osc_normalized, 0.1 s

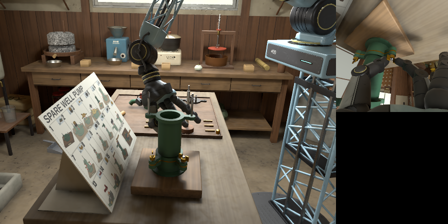R 668 192 989, -25 47 -85, -80 -59 -9, 14, tips 0 -20 176, 30 121 160, 0 17 177, -30 120 160. Base. Camera 859 985 1392, -21 -90 -37, -98 22 2

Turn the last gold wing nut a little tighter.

[0.000, 0.000, 0.000, -0.078, 0.003, -0.157, 1.00, 0.000, 0.010, 0.000, 0.000, -0.015, 0.014, 0.000, -0.015, -0.004, 0.000, -0.017, 0.014, 0.000, 0.000, 0.000]
